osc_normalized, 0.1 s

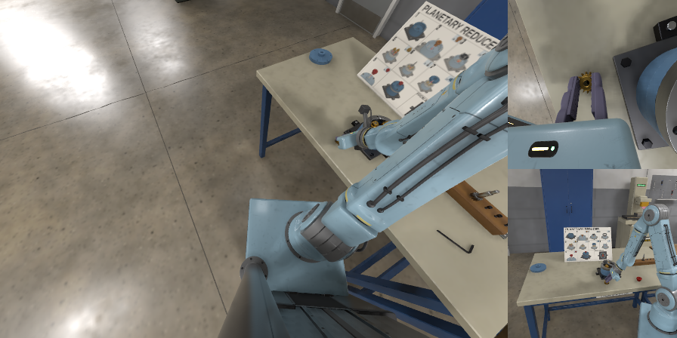R 420 -140 889, 58 26 -77, 41 -91 0, 18. Camera 2 188 1428, 43 3 -90, 6 -100 0

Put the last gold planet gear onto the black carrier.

[0.000, 0.000, 0.062, 0.000, 0.000, 0.000, 1.00]
